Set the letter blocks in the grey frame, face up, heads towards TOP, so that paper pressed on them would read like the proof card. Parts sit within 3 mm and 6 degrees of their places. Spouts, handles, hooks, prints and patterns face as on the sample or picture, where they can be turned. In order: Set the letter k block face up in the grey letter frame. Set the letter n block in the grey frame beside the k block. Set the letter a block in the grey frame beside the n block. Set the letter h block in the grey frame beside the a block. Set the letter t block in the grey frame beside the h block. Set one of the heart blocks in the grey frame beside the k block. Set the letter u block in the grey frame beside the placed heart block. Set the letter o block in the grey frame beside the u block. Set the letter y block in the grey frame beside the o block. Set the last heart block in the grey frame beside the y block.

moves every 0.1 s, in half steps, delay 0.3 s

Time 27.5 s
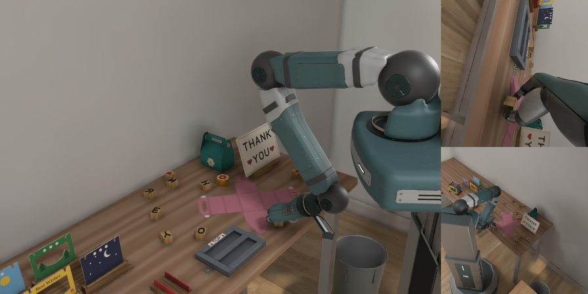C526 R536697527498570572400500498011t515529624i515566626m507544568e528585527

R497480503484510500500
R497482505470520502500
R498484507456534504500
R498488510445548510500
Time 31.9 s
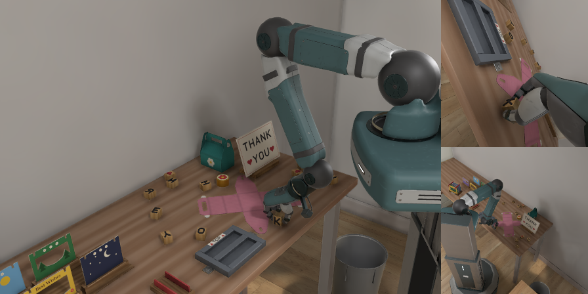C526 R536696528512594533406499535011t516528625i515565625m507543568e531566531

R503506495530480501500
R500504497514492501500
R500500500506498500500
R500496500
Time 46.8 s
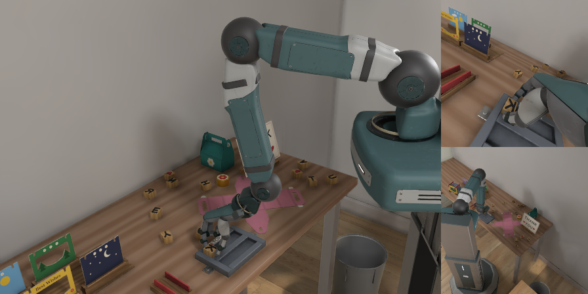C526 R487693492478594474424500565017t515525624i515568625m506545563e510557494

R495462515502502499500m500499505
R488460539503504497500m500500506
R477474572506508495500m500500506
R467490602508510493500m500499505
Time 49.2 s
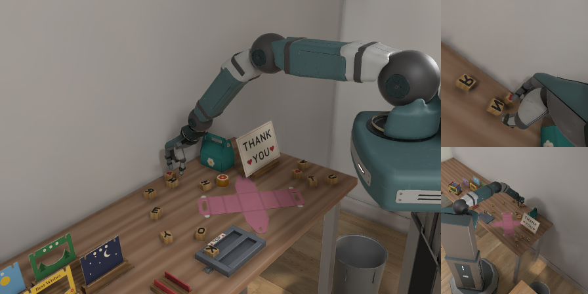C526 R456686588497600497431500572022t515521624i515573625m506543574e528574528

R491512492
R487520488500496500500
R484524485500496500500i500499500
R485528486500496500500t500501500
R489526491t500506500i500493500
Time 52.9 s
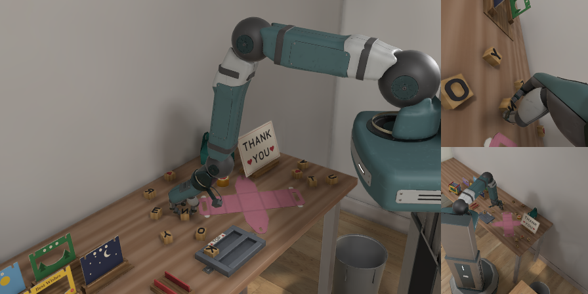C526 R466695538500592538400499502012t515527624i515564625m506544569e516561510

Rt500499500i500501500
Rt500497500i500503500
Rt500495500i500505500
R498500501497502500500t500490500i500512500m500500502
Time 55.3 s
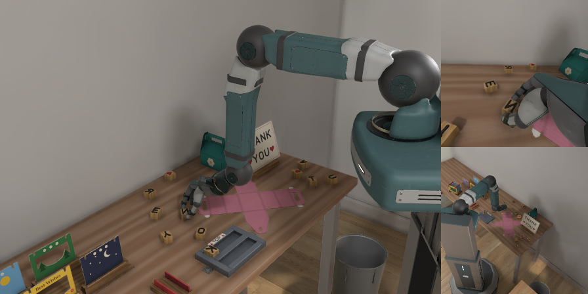C526 R467695539448583480465500594021t515522624i515571625m506543573e519566516

Rm500500497
Rt500505499i500494499m500500497
Rm500500497
Rm500500497
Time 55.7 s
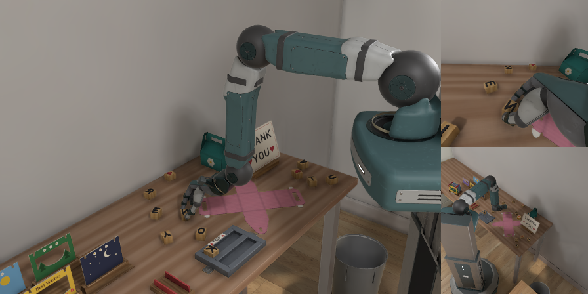C526 R467695539448583480464500593017t515524624i515568626m506543574e519566516

hold
R500500500500498497500
R497502500503494492500
R496502501507486484500
R494500500515470471500
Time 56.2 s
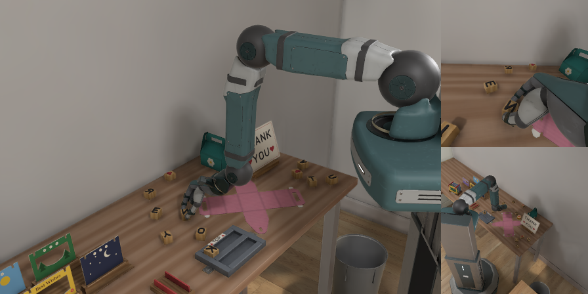C526 R467695539448583480464500593017t515524624i515567626m506543569e519566516

R490500498522456461500
R489500496529446457500
R492500497530442461500
R493500495528450471500
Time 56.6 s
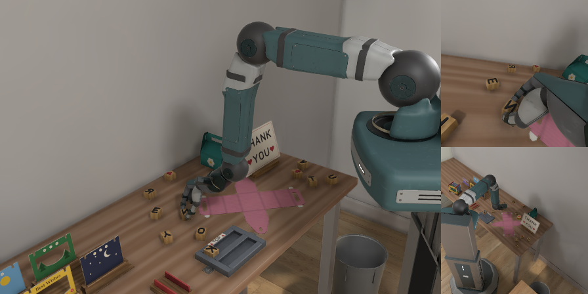C526 R467695539460590480454499589017t516524624i515567626m506543569e519563516

R496502495518464482500
R499502496511480491500
R499500498
R502488499
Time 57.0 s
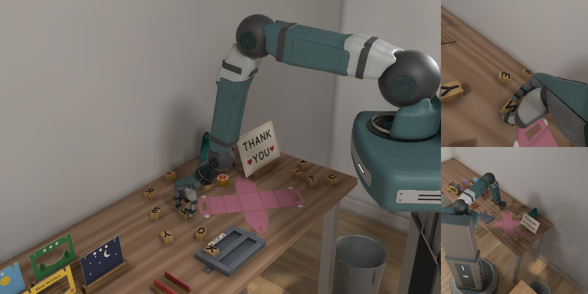C526 R466695539492599491424500565017t516524624i515567626m506543569e519560514

R502472496
R511448482498502501500
R523436462497502503500
R539446435495502504500
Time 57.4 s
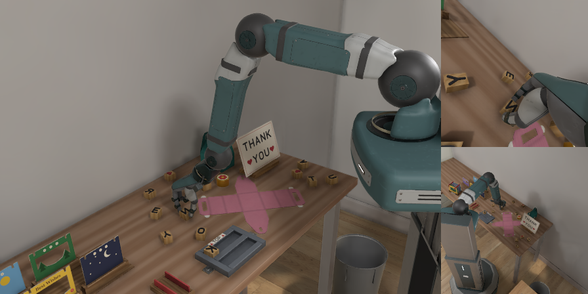C526 R466694539496600495418500558017t515524624i515567626m506543569e518558513

R553470415493500504500
R561488403491500505500
R563498396491498505500
R563500396491498505500
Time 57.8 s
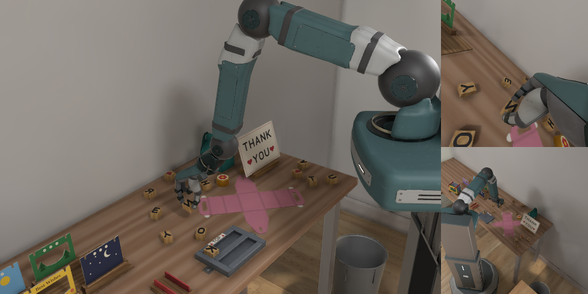C526 R471683531494600493419499558017t515524624i515567626m506543569e520546510

R559502402491496505500
R544510423493496504500
R530520446494496502500
R517526470
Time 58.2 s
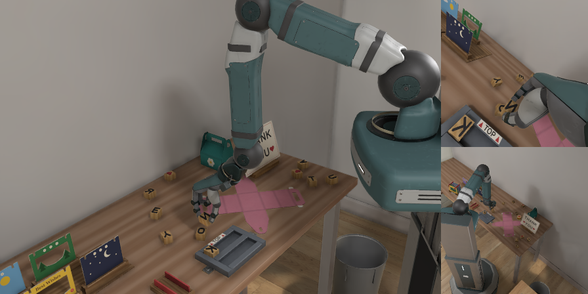C526 R485681510490599487418499558017t515524624i515567626m506543569e518542502

R505524488
R500516497
hold
hold
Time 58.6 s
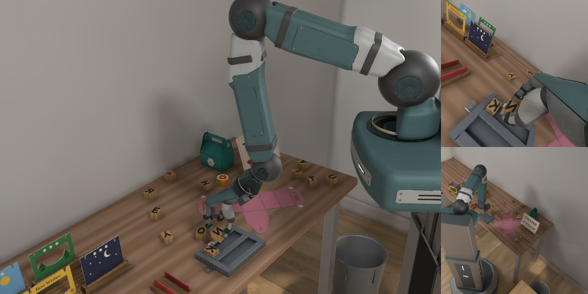C526 R492684498489598484417500556017t515524624i515567626m506543569e514546497

hold
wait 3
R497500497501500504500t499508499i501492498m500501499
R495502497502498506500t499509499m500500497
R497510497502498506500i502491498
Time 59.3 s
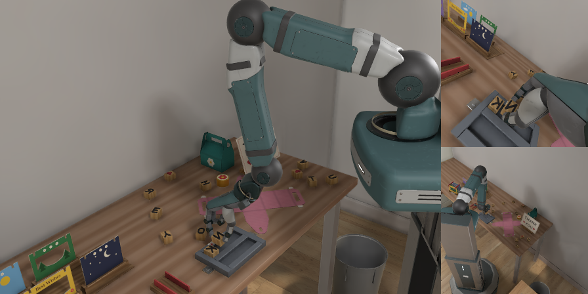C526 R492686498489598483417500556017t515524624i515567626m506543569e514548497

R499516498t501509498m500500497
R500516500
R500512500
R500512500m500501498
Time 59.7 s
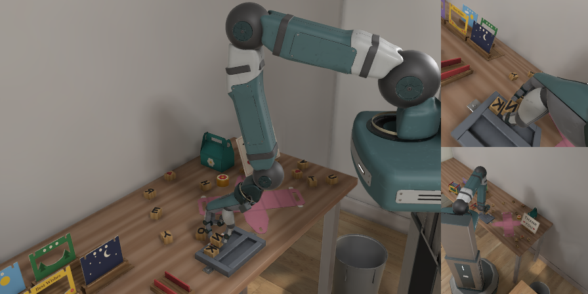C526 R491687497486598484416497555016t513524625i515567626m506544566e513550497

R499514498
R497514497
R497514497500498500500
R496508498
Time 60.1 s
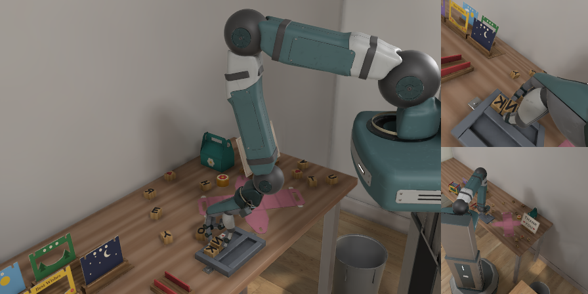C526 R491691497485598485416496555016t514524624i516566626m506545563e512554497

R496502498t502510498i500493498
hold
hold
hold
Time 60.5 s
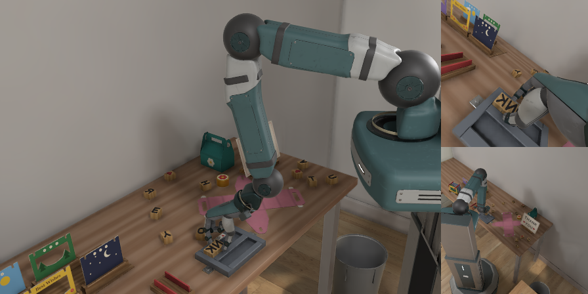C526 R491693497486598484416496554017t514523624i516566626m506545563e511556496

R500500500
hold
hold
Rt501509499i502492498
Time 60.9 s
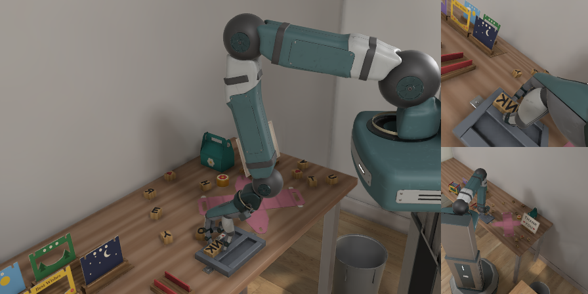C526 R491693496486598484416497554017t514524624i515566625m506545563e511556496

R500500500
hold
hold
hold
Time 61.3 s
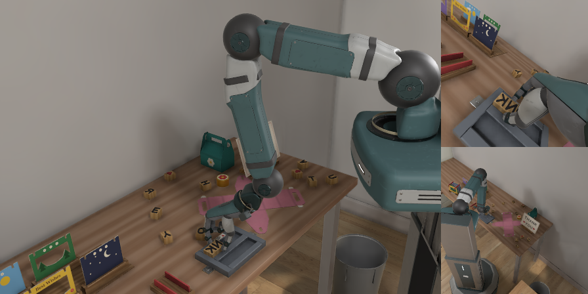C526 R491693496486598484416496554017t514524624i515566625m506545563e511556496

Rt500507499i500494499
Rt500502500i500498500
R497502500t500499500i500501500
Rt500497500i500503500
Rt500495500i500506500m500500501
Rt501495500i500506500m500499505
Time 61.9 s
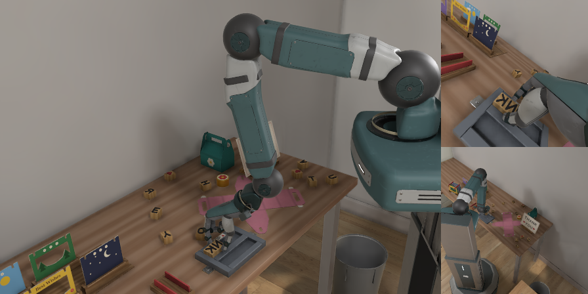C526 R491692496486598484416496554017t514523625i515567626m506545563e511556496

Rm500498507
Rt502496500m500499507
Rm500500506
hold
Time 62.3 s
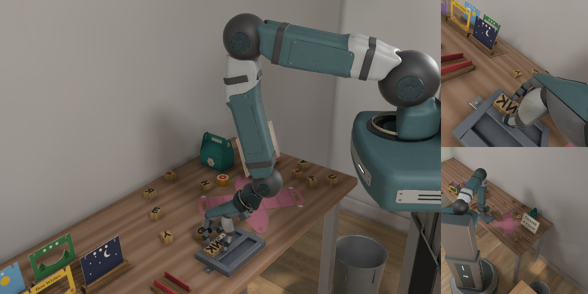C526 R490693496486598484416496554024t514520625i515573626m506544566e511556496

R500500500m500500503
R500498500
R500494500t500499500
R500482500t500502500
R504470505t500498500i500505500
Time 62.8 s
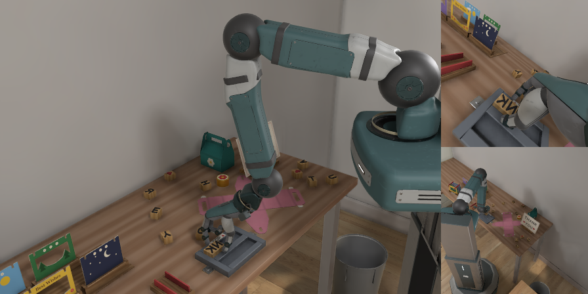C526 R490693496486598484416496554026t516518624i515574626m506543573e511556496

R514462517500506500500
R528462536498514501500t499497500
R550474568497528503500
R572490594495540504500
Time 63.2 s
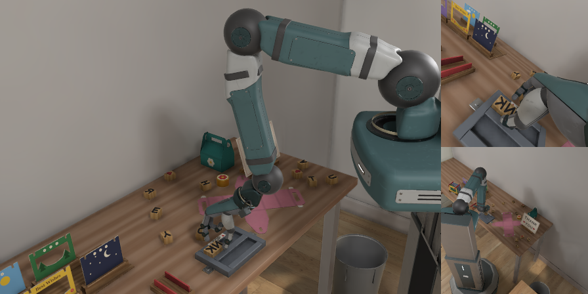C526 R491689497486598485416496554027t516518625i515575626m506543574e512552496

R586500610495548504500
R593502618495552504500
R596502621495552504500
R597502622497552503500
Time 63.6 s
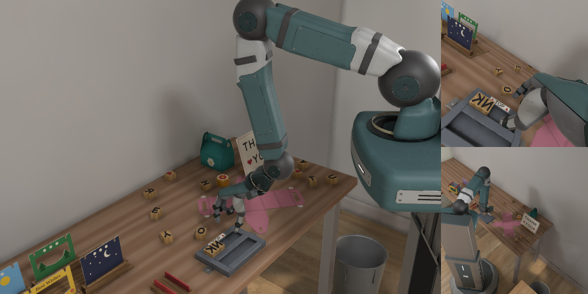C526 R500683509481597486428496569031t515515625i515579626m506543574e518548507

R598500624498552504500
R597500622498552507500
R600502623500550506500
R600502623498548504500
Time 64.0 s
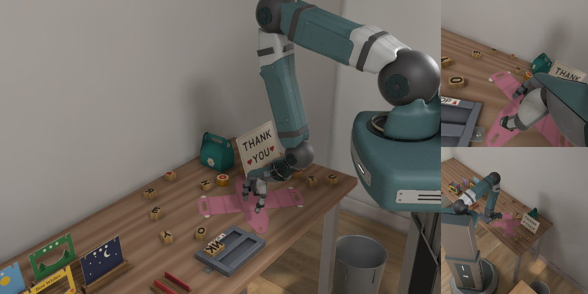C526 R519684534474596490458497591031t515515625i515579626m506543574e533549529

R600500623500546506500
R598500621500544506500
R598500621500540506500
R598500621501538504500
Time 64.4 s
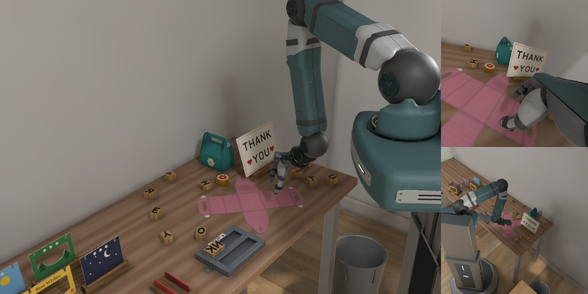C526 R538684559467594499493498600031t515515625i515579626m506543574e554549543

R597500620502534506500
R593500612502532506500
R579500593501524504500
R559504568500518503500
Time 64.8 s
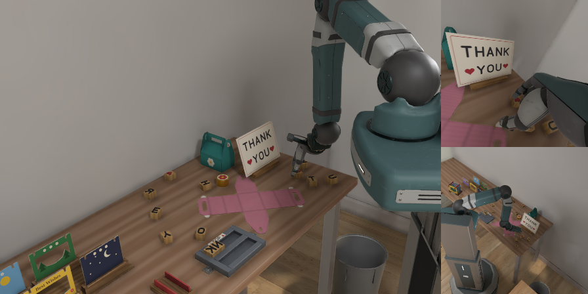C526 R557684584464593509523500597031t515515625i515579626m506543574e573548550

R534510540501510502500
R517516517
hold
hold
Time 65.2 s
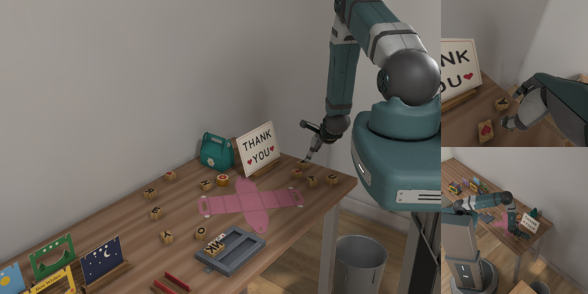C526 R571684602463592516539500592031t515515625i515579626m506543574e584551552

hold
hold
R500500500
hold
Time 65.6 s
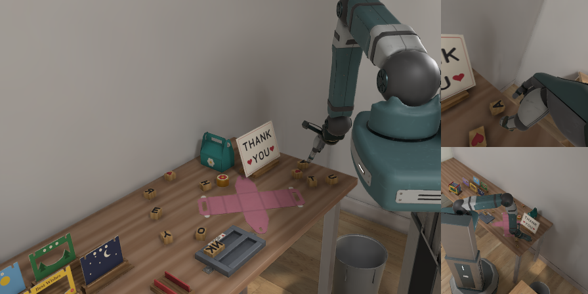C526 R574686606463591517542500591031t515515625i515579626m506543574e585553553

hold
R494500502502504506500
R488502508506508510500
R478504514510514518500
R472510516512518524500t500501500i500499500
R478526514511514522500
R485538510509510513500
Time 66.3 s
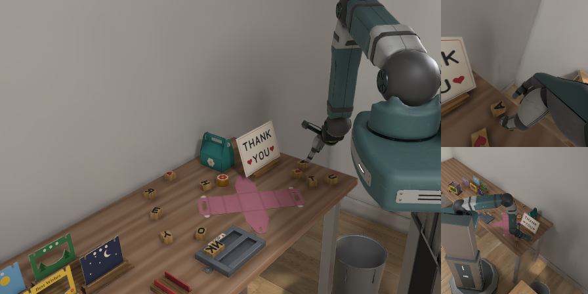C526 R573686607460590520544500590031t515515625i515579626m506543574e585554553

R493538504504504507500
R497530500503502503500
R500516500
hold
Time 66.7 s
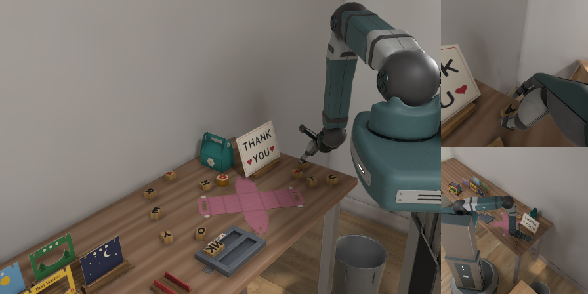C526 R568691610451581531553500585030t515516625i515578626m506543574e582563555

hold
R502500499t500506500i500493500
Rt500512500i500487500
Rt500505500i500494500
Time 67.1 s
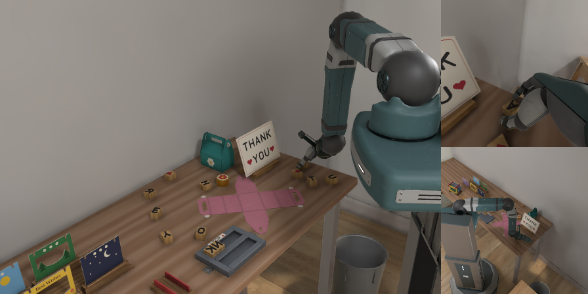C526 R567695611450580532554500584030t515516625i515578626m506543574e582567555

Rt500504499i500495499m500500499
Rm500500497
Rt500506499i500494499
Ri500495499m500500497
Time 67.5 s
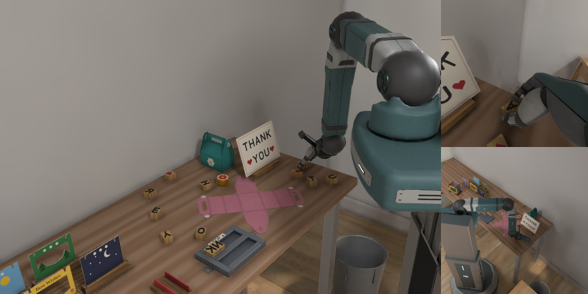C526 R567695610450580532554500584021t515522625i515571626m506543574e582567555

Rm500500497
Rt501505499
R500500500499500498500t501507499i501494499
R498500501495496494500t501509498i501492498m500500498
R497500503492490488500t501509499i501491498m500500497
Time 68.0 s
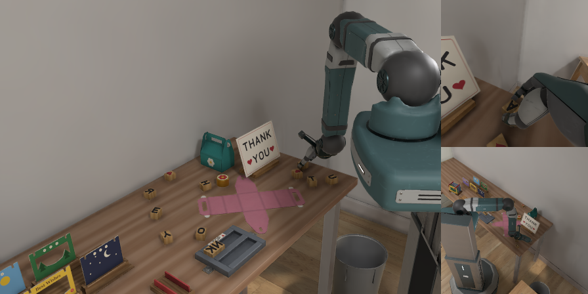C526 R567695610450580532554500584019t515522624i515570626m506543570e582567555

R495500504489480478500m500500497
R495498504485470468500m500500497
R494498505484462463500
R494500505486460462500
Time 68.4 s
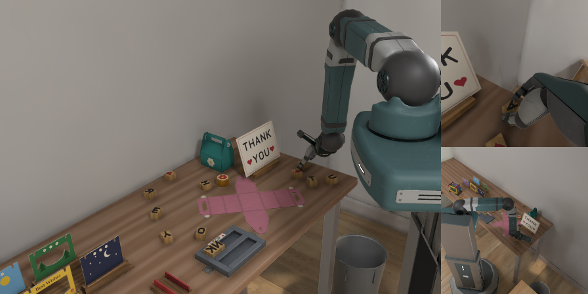C526 R567695610452583528551500586018t515523624i515569625m506543567e582566555

R495500504490466469500m500501498
R496500501493476480500t500506499i501494499m500501499
R497500500497486490500t500502500i500498500
R499500498500496497500t500499500i500501500m500499501
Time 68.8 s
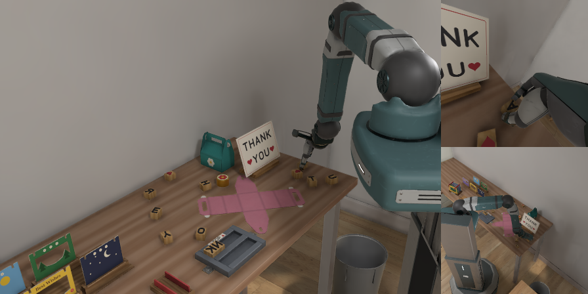C526 R567695611472596507524500597018t516523625i515569625m506543564e581561554

R502502499502510509500t500497500i500503500
R503502497503520516500t500496500i500504500
R503502497504522517500i500503500
R503500497504520517500t499507500i500494500m500500510
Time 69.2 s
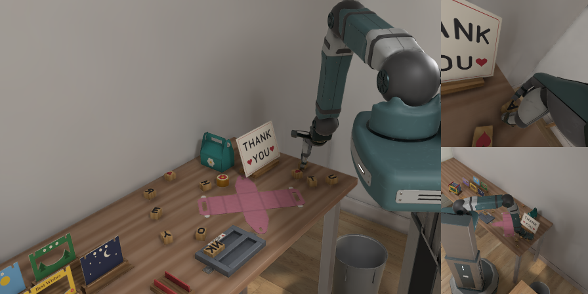C526 R567695611478597504517500599020t515522625i515571626m506544564e580560554

R503500500505514512500t499507500i500494500
Rt500507500i500494500
R500500500t501502499
Rt501506498i501493498m500501499
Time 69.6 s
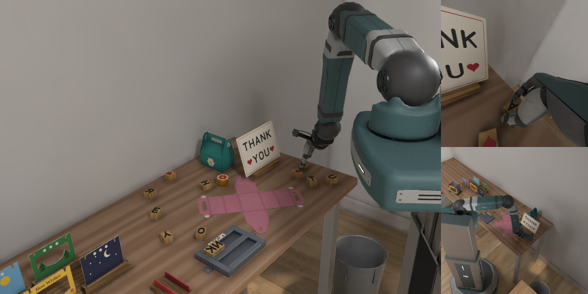C526 R567695611467594511531500595019t515523625i515571626m507542570e581561554

Rt501508498i502491498m500500497
Rm500500497
Rt501508498i501492498m500500497
Rm500500497
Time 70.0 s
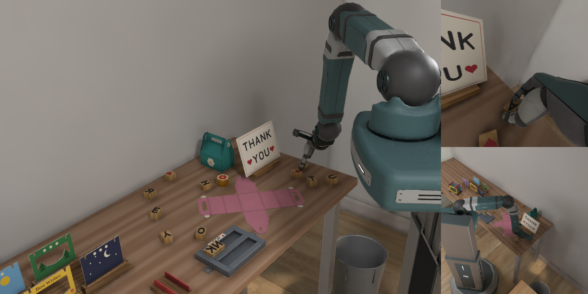C526 R567695611466593512532500595016t515525624i515568625m507543573e581562555

Rm500500497
hold
R500500500499498498500m500500497
R500500500498494494500t500507499i500494499m500500497
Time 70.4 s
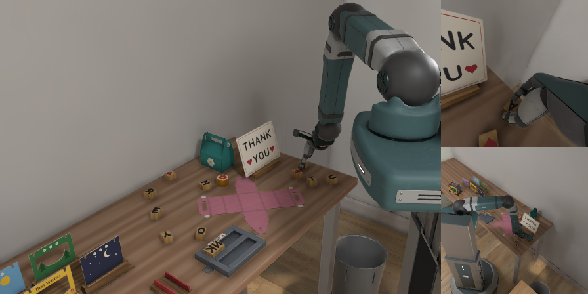C526 R567695611466593512532500595016t515525624i516568625m507543569e581562555

R498500501495486488500t500506499i500495499
R497500503495474478500m500501499
R494498502495466473500t501505499m500501500
R494500502496470477500i501495499m500500501
R496500501497478484500m500500502
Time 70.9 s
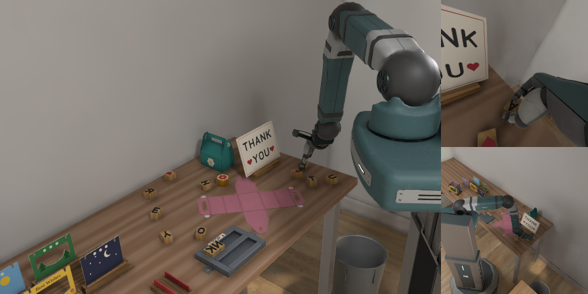C526 R567695611470595508527500596016t515525624i515568625m507543565e581561554

R497500500498488491500
hold
R499488498t500504499m500500501
R497470497500496497500
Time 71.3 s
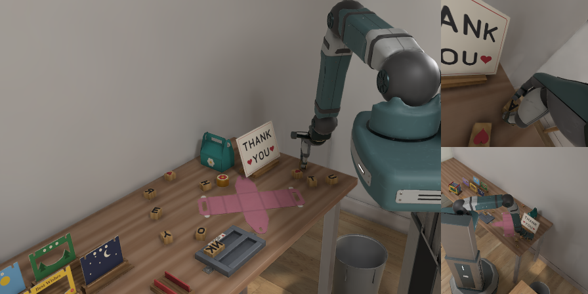C526 R567695611485599501507500600016t515525624i515569625m507544566e580560554

R488442486496486493500i500496499
R475424471491474484500
R459432449485454473500
R444454432479436466500
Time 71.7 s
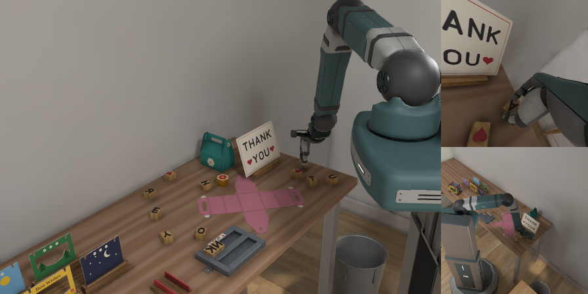C526 R567692611487599500504500600017t515525624i515569625m507544567e580557554

R435478421477424461500
R430494415477418464500
R429502411477412464500
R429502408477410467500
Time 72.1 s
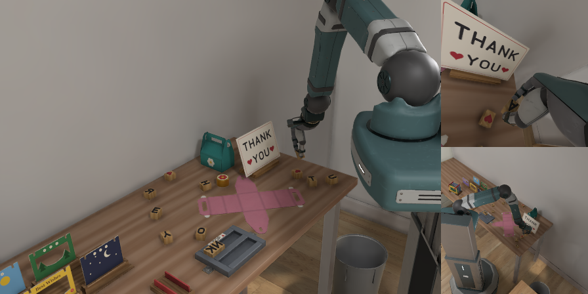C526 R561680602502600492480509598017t515525624i515569625m507544567e574541548

R431502407477408470500
R432504405477404473500
R434504404477402473500
R435504403476402475500
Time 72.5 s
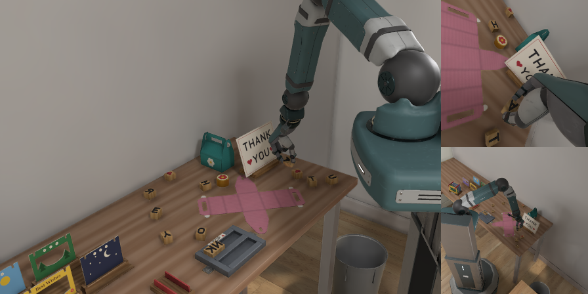C526 R547678582539592490430537561017t515525624i515569625m507544567e562537542

R437502401476400478500
R441502403475400480500
R444502403473400481500
R448502405472398482500
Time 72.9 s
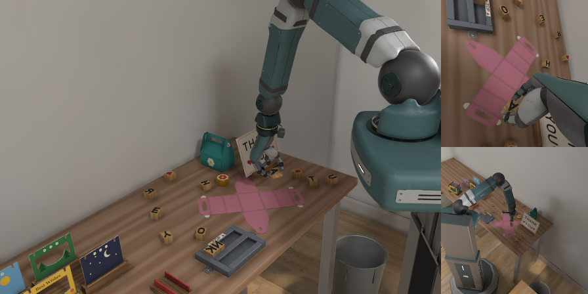C526 R535678563557582511418557496017t515525624i515569625m507544567e548537535

R448500408470398483500
R450500411467400483500
R451500413466404485500
R450500417463406484500
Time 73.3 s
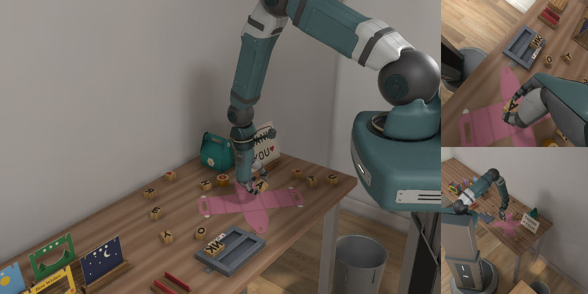C526 R522678544550579536453559435017t515525624i515569625m507544567e533539523

R450498419460408484500
R451498421459410485500
R451500424457416487500
R452504428459424485500
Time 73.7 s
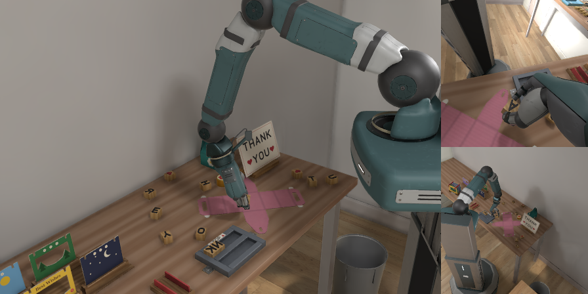C526 R511678525529585544518541410017t515525624i515569625m507544567e521544509

R462520446466442487500
R473536462474460491500
R486538483486480496500
R496530495494492500500
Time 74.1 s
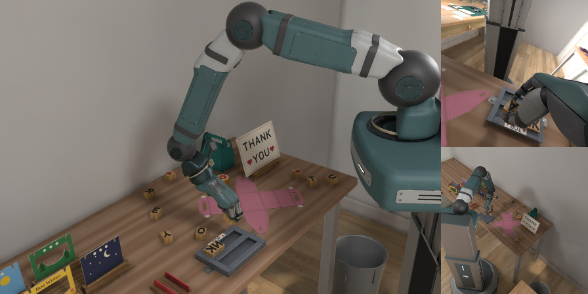C526 R501678509515593533567515427017t515525624i515569625m507544567e512551495

R500516500
hold
hold
R501500502
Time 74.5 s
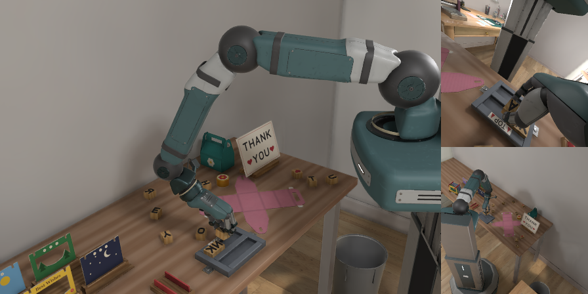C526 R496686502514597521584500446017t515525624i515569625m507544567e509562491

hold
hold
hold
R503500503494494502500t499507499i501492498
R505502506488488505500t499508499i501491498m500500498
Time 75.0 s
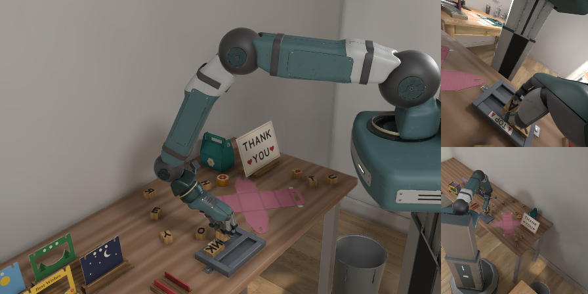C526 R496686502514597521584500446017t515525624i515569625m507544567e509562492

R504510505490490503500t500508499m500500497
R501518502
R499518498m500501498
R499514498500500500500
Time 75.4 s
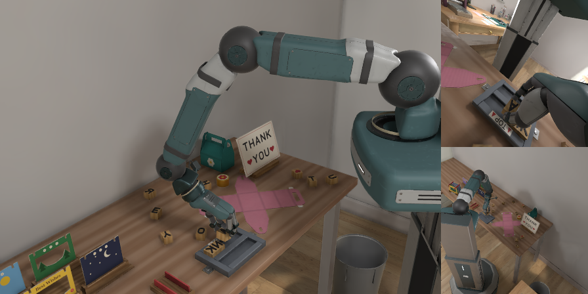C526 R496687503511598517587499450016t514525624i515568625m507544566e509561492

R500512500
R500512500
R499512498
R499510496500498500500
